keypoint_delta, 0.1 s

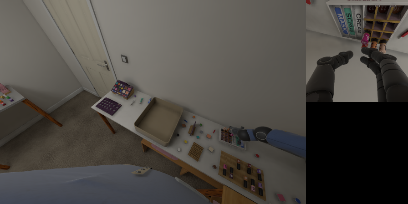R 725 838 379, 52 74 43, -81 26 53, 21, tips 0 -22 177, 15 21 178, -15 21 178. Base. Camera 968, 0 76 65, 100 1 0

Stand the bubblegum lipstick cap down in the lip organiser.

R484506487497500503504498498t500501500i500499500m500500500 B500500500
